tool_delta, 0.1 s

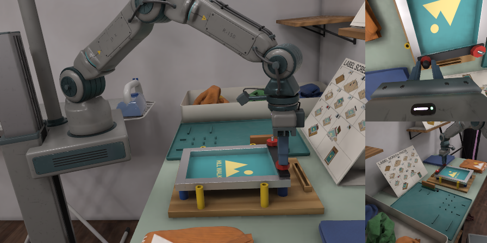R 204 333 665, 0 100 0, 23 0 97, 27. Base. Camera 1256, -3 32 95, 99 10 0

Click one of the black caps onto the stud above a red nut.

R500500491 B500500500
